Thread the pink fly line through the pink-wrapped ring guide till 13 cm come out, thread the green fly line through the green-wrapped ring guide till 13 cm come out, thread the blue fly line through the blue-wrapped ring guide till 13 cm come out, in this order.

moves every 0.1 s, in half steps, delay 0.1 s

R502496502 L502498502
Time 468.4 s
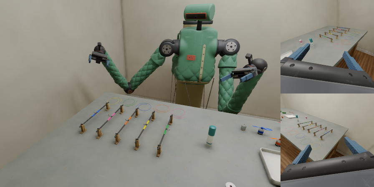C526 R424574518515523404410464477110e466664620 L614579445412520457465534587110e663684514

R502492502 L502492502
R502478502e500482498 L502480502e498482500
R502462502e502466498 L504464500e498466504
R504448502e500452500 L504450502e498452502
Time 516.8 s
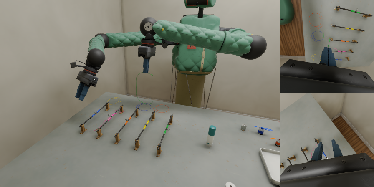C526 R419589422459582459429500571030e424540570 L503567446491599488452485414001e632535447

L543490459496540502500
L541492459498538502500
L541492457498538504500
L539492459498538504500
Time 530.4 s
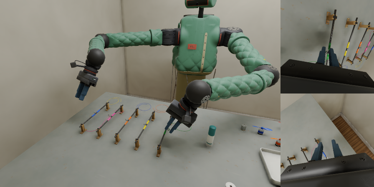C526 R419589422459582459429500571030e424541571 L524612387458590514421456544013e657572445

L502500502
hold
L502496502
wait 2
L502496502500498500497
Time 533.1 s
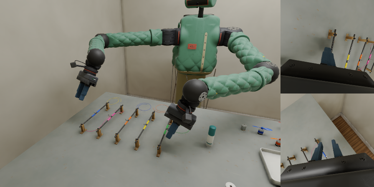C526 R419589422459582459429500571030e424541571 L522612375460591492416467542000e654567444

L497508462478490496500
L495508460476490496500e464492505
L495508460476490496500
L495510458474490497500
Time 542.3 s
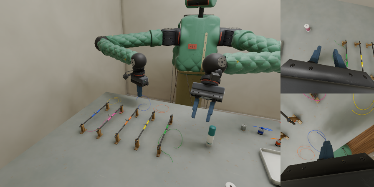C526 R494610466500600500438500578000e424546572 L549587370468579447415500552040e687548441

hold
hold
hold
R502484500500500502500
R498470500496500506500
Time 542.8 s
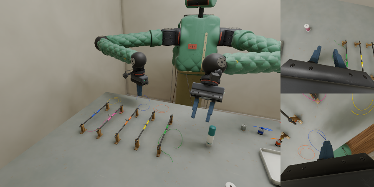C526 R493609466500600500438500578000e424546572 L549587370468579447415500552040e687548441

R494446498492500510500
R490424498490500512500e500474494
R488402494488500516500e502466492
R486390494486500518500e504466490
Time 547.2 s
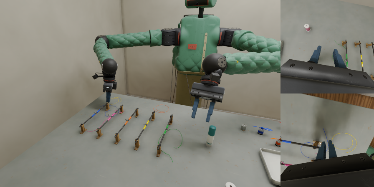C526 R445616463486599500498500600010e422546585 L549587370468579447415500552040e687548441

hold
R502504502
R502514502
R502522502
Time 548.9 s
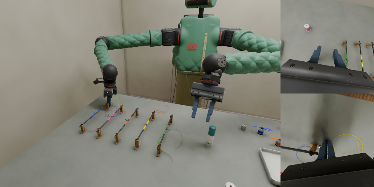C526 R445624462486599500499500600000e422548584 L549587370468579447415500552040e687548441

hold
R502492502
R502482502
R502462502e502492488
R502442504e500484494
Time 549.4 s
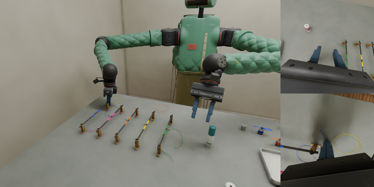C526 R445622462486599500499500600000e422548585 L549587370468579447415500552040e687549441

R502432504
R502438504
R504456502
R502478502
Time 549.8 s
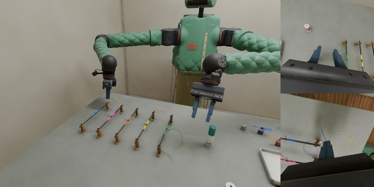C526 R445610463486599500499500600000e421545586 L549587370468579447415500552040e687548441

hold
R502496500
hold
R502490500500498500500
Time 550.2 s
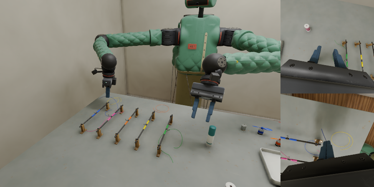C526 R445609463486599500499500600000e421544586 L549587370468579447415500552040e687548441

R502480500500496502500
R500462500500492504500
R498442498500488508500
R496420496498484510500
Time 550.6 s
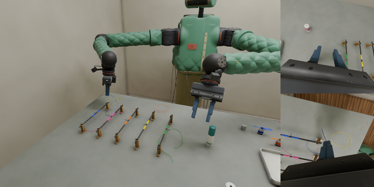C526 R445604463484599499495500600000e421543586 L549587370468579447415500552040e687548441

R498406494498480512500e502478486 Le482508498
R496398494498478512500e502476486
R496396494498478512500e502478486
R494400494498480512500e502482486
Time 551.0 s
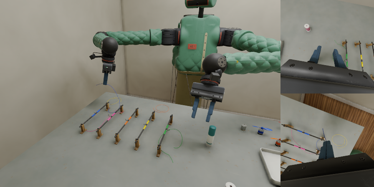C526 R444585461477597495480500598000e421539586 L549587370468579447415500552040e687548441

R494398494496478514500e504476482
R490408488496478512500
R484414482494476510500
R475430472492472508500
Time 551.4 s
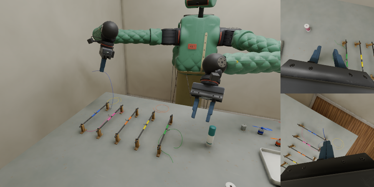C526 R441565459470595488465501594000e422534586 L549587370468579447415500552040e687548441

R465446465490470508500
R459460457488470506500
R457470455488470504500
R459486457490470500500
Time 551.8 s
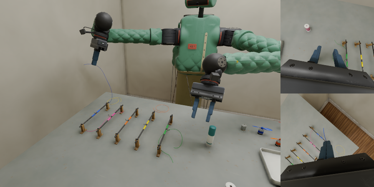C526 R433555451470592475445505584000e422532585 L549587370468579447415500552040e687548441

R461502461490472498500
R467520465490476496500
R473538469492476492500
R484552478494478488500e500516496
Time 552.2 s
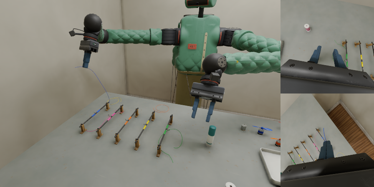C526 R426558442478591464431511571000e422534585 L549587370468579447415500552040e687548441

R492558488494482486500e500512500
R502562498494484486500
R510566504494484484500
R516572508496484482500
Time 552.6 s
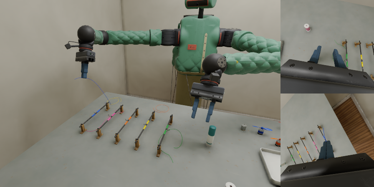C526 R424571439492591458423521560000e421537588 L549587370468579447415500552040e687549441

R516572508496486480500
R518572508498486480500
R518566508498486482500
R522562510498488484500
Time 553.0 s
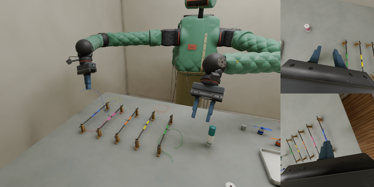C526 R427587441509590457421533552000e421542592 L549587370468579447415500552040e687549441

R526560509500490484500
R530554509500490484500e502514484
R532550509502490484500e502510486
R530544509502494488500
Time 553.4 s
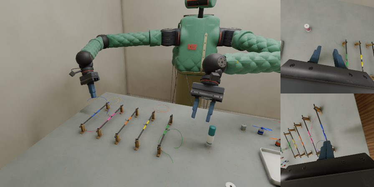C526 R432600442523588458422542545000e421545593 L549587370468579447415500552040e687549441

R526540505500496490500
R522534502500496494500
R518528500
R514522500
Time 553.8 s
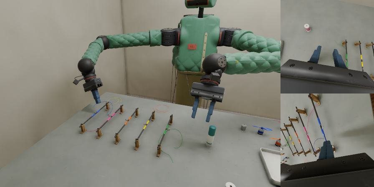C526 R437609443530586459423547543000e421547593 L549587370468579447415500552040e687549441

R510516500
R506508500
R504500500
hold
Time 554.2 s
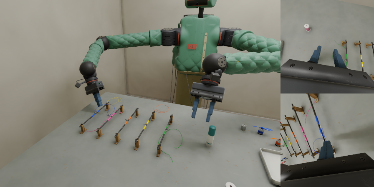C526 R438613443530586459423547543000e421548592 L549587370468579447415500552040e687548441

R504496500
hold
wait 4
R500496504
hold
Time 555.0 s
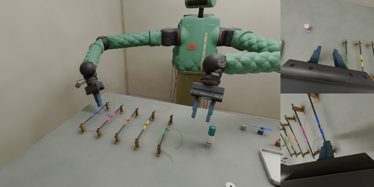C526 R438613442530586459423547543000e421548592 L549587370468579447415500552040e687548441

hold
hold
R504496498500500498500
R504496496502500496500
R504496494502498496500
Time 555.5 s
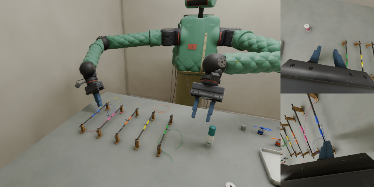C526 R438613443530586459423547543000e421548592 L549587370468579447415500552040e687548441

R504496492502498496500
R502496494500500496500
R502496498500500496500
R502496500
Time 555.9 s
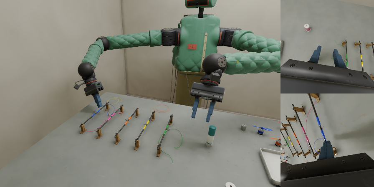C526 R438613441533585460424549543000e421549589 L549587370468579447415500552040e687549441

hold
hold
hold
R502498502
R502500502
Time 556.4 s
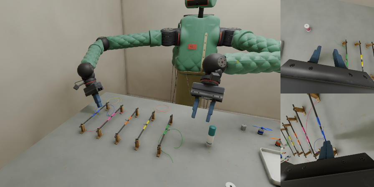C526 R438613440534585460425550543000e421549589 L549587370468579447415500552040e687548441

R500500498
R500500494
R500498494502498500500
R498498494
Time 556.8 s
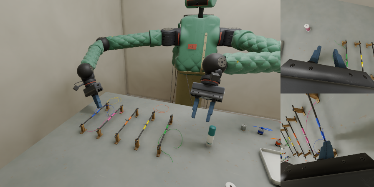C526 R438614440535585461425550543000e421549588 L549587370468579447415500552040e687548441

R498498492504498498500
R500498494504498498500
R500496496
hold
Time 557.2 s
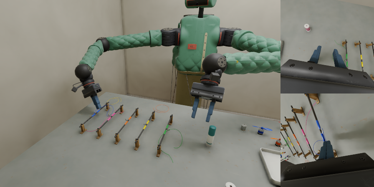C526 R437614438536586464425550543000e422550585 L549587370468579447415500552040e687548441

R502496500500500500500
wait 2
R504496502
hold
R502494500502498498500
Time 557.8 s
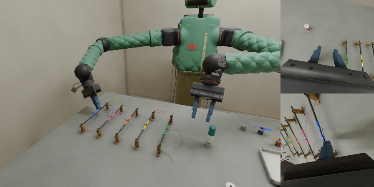C526 R437614438536586464425550543000e422550585 L549587370468579447415500552040e687548441

R500494496506496496500
R496494490510494496500
R496496486510494496500
R496496486510492494500
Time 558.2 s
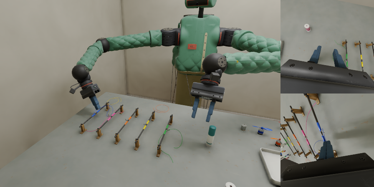C526 R436614436540586469425550543000e423550581 L549587370468579447415500552040e687548441

R496494486512492494500
R496494486512492494500e515502434
R498494486510494496500e515502438
R498492490508496496500
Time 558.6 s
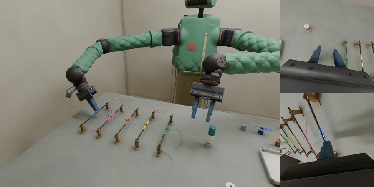C526 R435614433546586479425550543000e424551572 L549587370468579447415500552040e687548441

R502496494506496496513
R500496498
R502496500
hold
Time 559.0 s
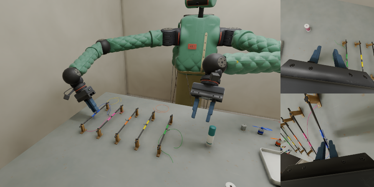C526 R435614431548586483425550543013e426551567 L549587370468579447415500552040e687548441

L502496502
hold
R502496500
R502494500
R502490502
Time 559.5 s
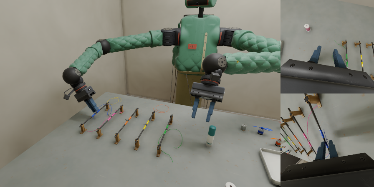C526 R435614431548586483425550543013e426551567 L549587370468579447415500552040e687548441

hold
hold
hold
R500490502502502500500
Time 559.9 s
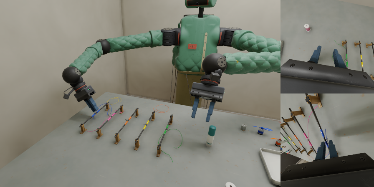C526 R435613431548586482425550543013e426551567 L549587370468579447415500552040e687548441

R496484502506506500500
R492478502510514500500
R490476502512520498500
R488480500514524496500
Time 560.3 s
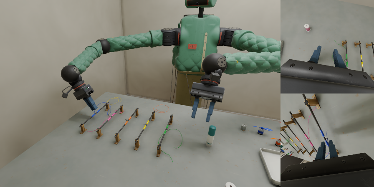C526 R433610432547587484428548551013e426550567 L549587370468579447415500552040e687548441

R488488498516528496500
R488494496518530494500
R488496496518532492500
R488496494518532490500e511504468
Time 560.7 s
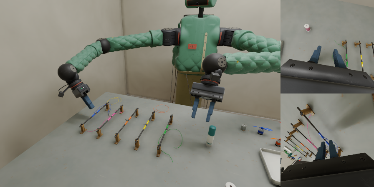C526 R430609431548587484443544569013e426549565 L549587370468579447415500552040e687548441

R488496494516532490500e509500464
R488496494516532488500
R488496496514532488500
R490496496514532486500
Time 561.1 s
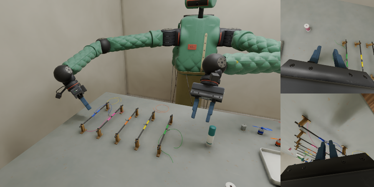C526 R427609429551584483465538585013e427548563 L549587370468579447415500552040e687549441

R492498496512532484500
R496502496510532484500
R500506496510532484500
R504508498508532482500
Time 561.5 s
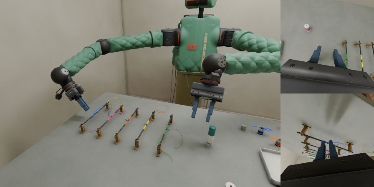C526 R425610428556580478490533594013e427550563 L549587370468579447415500552040e687549441

R506508498506532482500e502514492
R506508498506532482500
R506508496504532482500
R506510496502532482500
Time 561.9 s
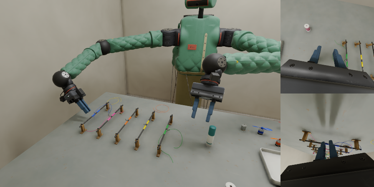C526 R426612427560573468516528595013e426552567 L549587370468579447415500552040e687549441

R506512498502530482500
R510512496502522486500
R514510492500512492500
R518510490
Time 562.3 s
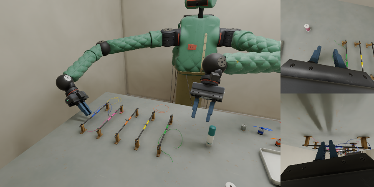C526 R427616426561567458537524590013e425554571 L549587370468579447415500552040e687549441

R516510494
R512504496
R506498498
hold
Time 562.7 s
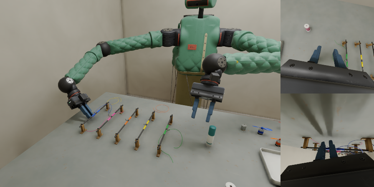C526 R429618424561566457538524590013e425556570 L549587370468579447415500552040e687549441

R502496502
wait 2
R498492506500496504500
R492486510500490508500
R486480514500480512500e509492462
R484476518500472516500
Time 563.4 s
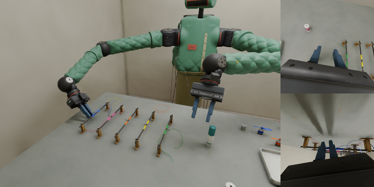C526 R428617425561568459534525591013e425555570 L549587370468579447415500552040e687549441

R488478518500468518500
R498488520500468518500
R504490518498468518500
R506488518496466518500
